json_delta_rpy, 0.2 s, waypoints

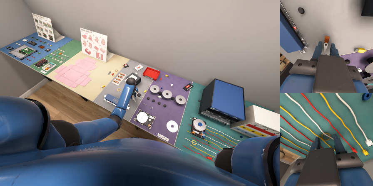R 166 -747 25, 0 0 -100, 61 -79 0, 46. L 531 137 35, 0 0 -100, 68 -73 0, 29. Base. Camera 98 9 821, 52 7 -85, 14 -99 0

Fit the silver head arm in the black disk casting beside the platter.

{"right": {"position": {"x": -0.1, "y": -0.1, "z": -0.1}}, "left": {"position": {"x": -1.7, "y": -2.3, "z": -8.0}, "rotation": {"roll": 0.1, "pitch": 0.1, "yaw": -0.7}}, "base": {"forward": 0.6, "left": 0.1, "turn_left": 0.0}}
